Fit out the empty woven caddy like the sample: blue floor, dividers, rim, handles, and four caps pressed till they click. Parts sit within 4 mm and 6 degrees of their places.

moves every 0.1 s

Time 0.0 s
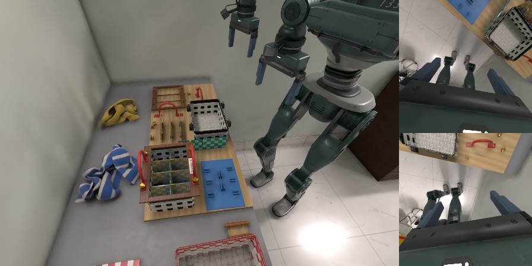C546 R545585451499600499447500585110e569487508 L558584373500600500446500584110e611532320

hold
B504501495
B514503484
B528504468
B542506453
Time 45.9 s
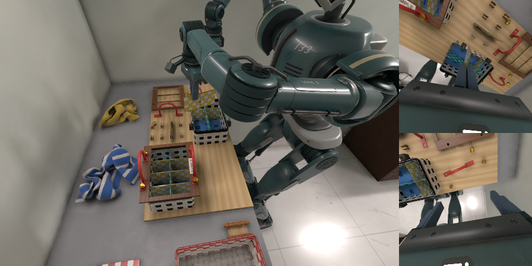C546 R517606463499600499486500599110e562509506 L499603393500600500459500591002e524550323

L519511500500518500500
L519517500500518500500
L516525500500516499500
L511531500500511499500
L507527500500506500500
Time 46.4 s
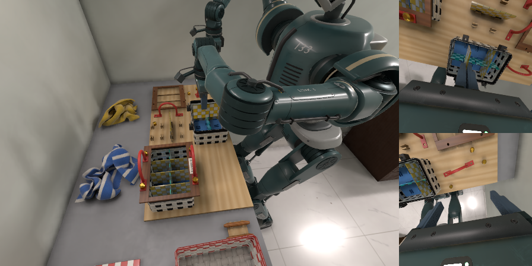C546 R517606463499600499486500599110e562509506 L507615393501600500485500599002e523555320

L502513500
L500503500
hold
hold
L500501500
L500503500
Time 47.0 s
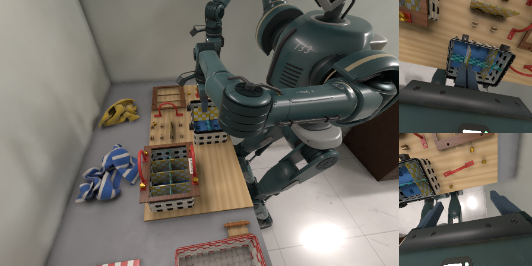C546 R517606463499600499486500599110e562509506 L507617393500600500486500599002e523557320

L500508500
L500512500
L500514500
L500515500
L500517500
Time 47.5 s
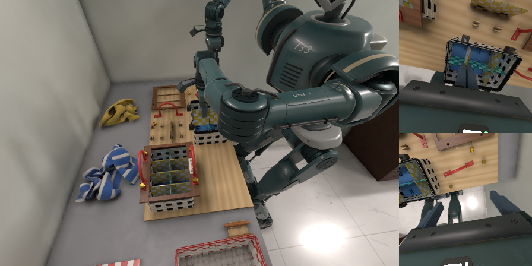C546 R517606463499600499486500599110e562509506 L507624393500600500486500599002e523561320

L500519500
L500518500
L500517500
L500516500
L500517499
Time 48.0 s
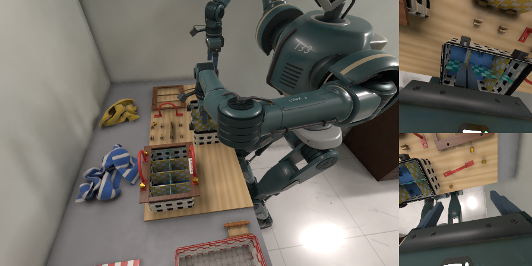C546 R517606463499600499486500599110e562509506 L507634393500600500486500599002e523566321

L500516500
L500514500
L500508500
hold
hold
L500500500500500500518
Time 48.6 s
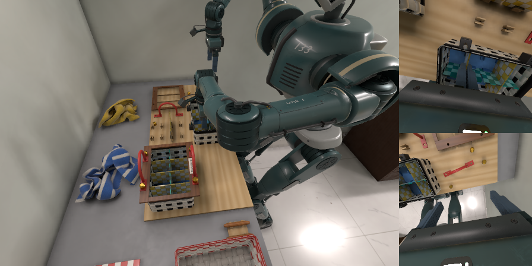C546 R517606463499600499486500599110e562509506 L507639393500600500486500599002e523569321

hold
hold
hold
L500498500
L499487500
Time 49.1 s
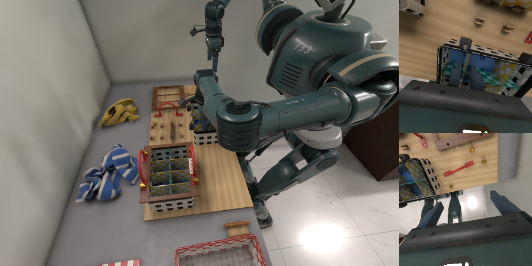C546 R517606463499600499486500599110e562509506 L507638393500600500486500599020e523569321

L498476500500499500500e500484499
L495473500500493500500
L490475501500487500500
L487481501499483500500
L486487501500482500500
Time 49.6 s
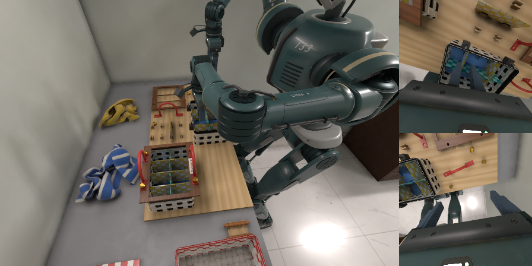C546 R517606463499600500486500599110e562508506 L504626393500600500470500596020e522562322

L486492501500482500500
L486494500500482500500
L486496501500482500500
L485498501500481500500
L486499501500482500500
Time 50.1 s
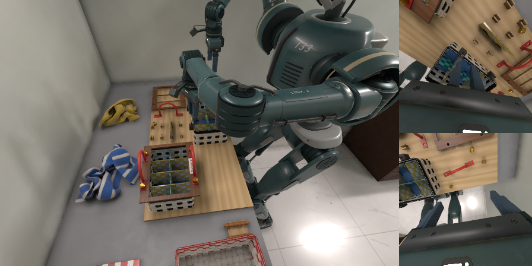C546 R517606463499600500486500599110e562508506 L496623394500600500440500580020e522560324

L486499501500482500500
L486500501500482500500
L486501501500481500500
L486502500500481500500
L485502500500481501500
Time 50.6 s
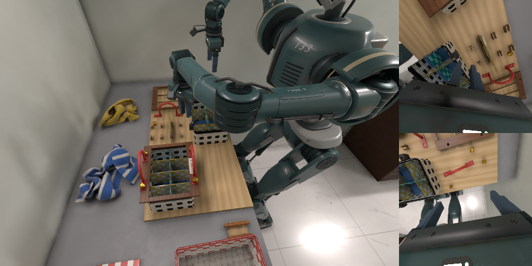C546 R517606463499600499486500599110e562508506 L488623394501600500416501555020e521561327

L485503501500482501500
L486504501500482500500
L486505501500482500500
L486505501500482500500
L486506501500482500500
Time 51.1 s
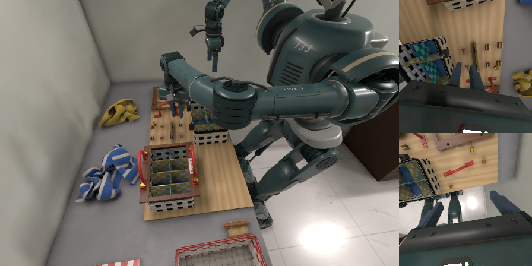C546 R517606463499600500486500599110e562508506 L481625394500600500403500524020e520563331

L486508500500481500500
L486510500500482501500
L486511501500483501500
L489514501500485500500
L492517501500488500500
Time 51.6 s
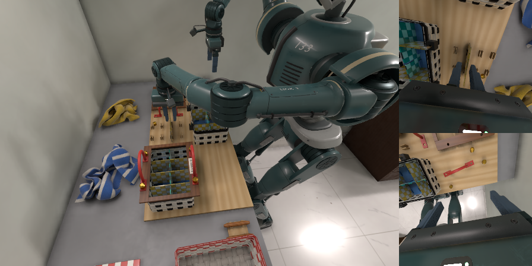C546 R517606463499600500486500599110e562508506 L474630394500600500400500494020e520566336

L495511500
L498504500500498500500
hold
hold
L500506500
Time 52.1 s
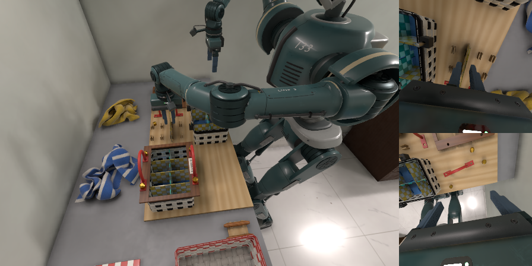C546 R517606463499600499486500599110e562508506 L472634394500600500401500486020e520568337

L500513499499500501500
L500516499
L500514500
L500509500
hold
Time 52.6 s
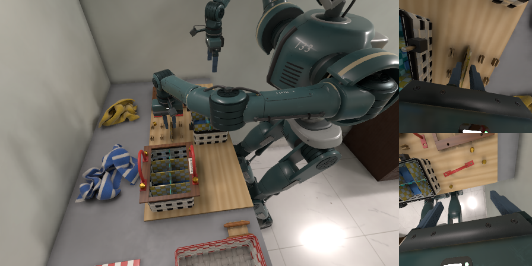C546 R517606463499600499486500599110e562508506 L473641394500600499401500486020e520571338

hold
hold
L500499500500500500480
hold
hold
hold
